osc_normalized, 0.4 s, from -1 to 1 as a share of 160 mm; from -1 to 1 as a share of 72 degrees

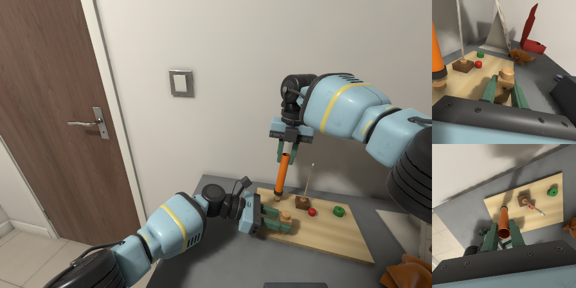R 696 -210 180, 1 0 -100, -38 -93 -1, 23. L 575 -188 51, -19 -96 -19, -98 19 0, 28. Base. Camera 224 1 466, 90 0 -45, 0 -100 0

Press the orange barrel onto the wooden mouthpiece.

[-0.298, 0.044, 0.341, -0.006, 0.002, 0.108, 1.00, 0.000, 0.000, 0.000, 0.000, 0.000, 0.000, 1.00, 0.000, 0.000, 0.000]
